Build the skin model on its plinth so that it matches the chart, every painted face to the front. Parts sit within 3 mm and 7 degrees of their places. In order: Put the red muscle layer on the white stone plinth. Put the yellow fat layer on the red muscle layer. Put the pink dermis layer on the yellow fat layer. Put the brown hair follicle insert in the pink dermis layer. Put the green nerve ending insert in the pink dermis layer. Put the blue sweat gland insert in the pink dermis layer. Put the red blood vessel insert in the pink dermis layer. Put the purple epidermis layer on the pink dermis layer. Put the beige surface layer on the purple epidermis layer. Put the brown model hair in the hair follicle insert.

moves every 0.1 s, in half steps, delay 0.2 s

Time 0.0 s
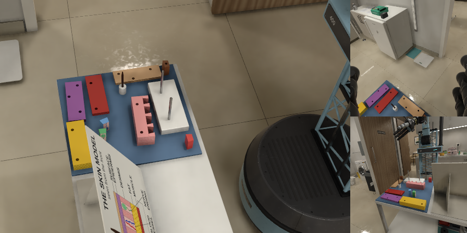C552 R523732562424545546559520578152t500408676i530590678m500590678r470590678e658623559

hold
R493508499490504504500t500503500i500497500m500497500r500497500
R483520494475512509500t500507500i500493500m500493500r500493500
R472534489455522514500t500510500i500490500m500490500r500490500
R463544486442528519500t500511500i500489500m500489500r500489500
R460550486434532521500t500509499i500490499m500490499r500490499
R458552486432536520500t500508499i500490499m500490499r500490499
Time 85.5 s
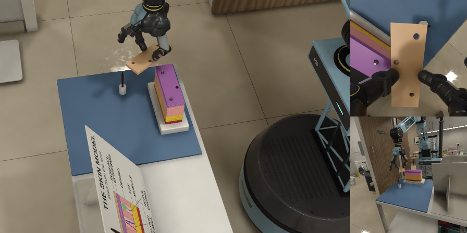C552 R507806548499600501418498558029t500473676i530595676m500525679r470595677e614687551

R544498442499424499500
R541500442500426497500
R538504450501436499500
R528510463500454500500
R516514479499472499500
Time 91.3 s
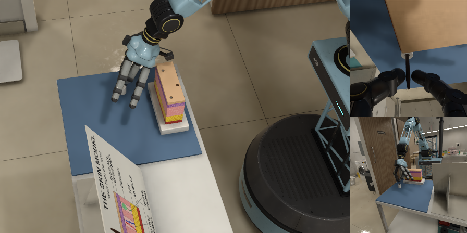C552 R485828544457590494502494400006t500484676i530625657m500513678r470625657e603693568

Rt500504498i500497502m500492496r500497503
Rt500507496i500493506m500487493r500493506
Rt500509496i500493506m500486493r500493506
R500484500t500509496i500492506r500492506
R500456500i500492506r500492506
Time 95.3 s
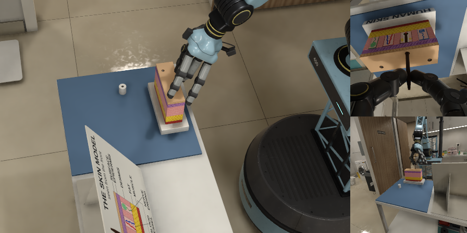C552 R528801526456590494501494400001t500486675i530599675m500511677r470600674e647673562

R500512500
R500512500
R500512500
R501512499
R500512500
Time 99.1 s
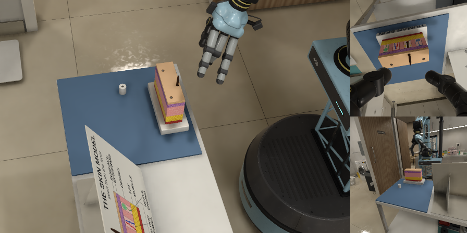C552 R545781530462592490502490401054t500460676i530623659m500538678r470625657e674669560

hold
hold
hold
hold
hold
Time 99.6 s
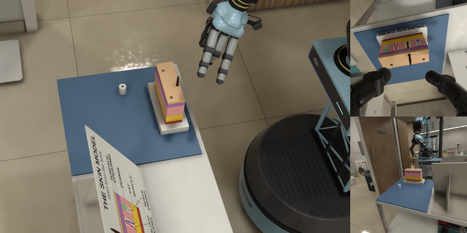C552 R545781530462592490502490401054t500460676i530622659m500538678r470625657e673669560

hold
hold
hold
hold
hold
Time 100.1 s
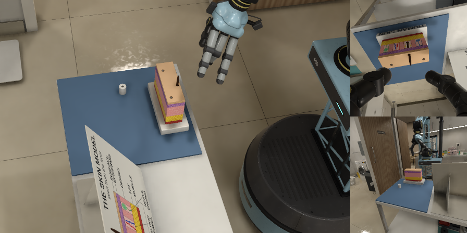C552 R545781530462592490502490401054t500460676i530622659m500538678r470625657e673669560

done
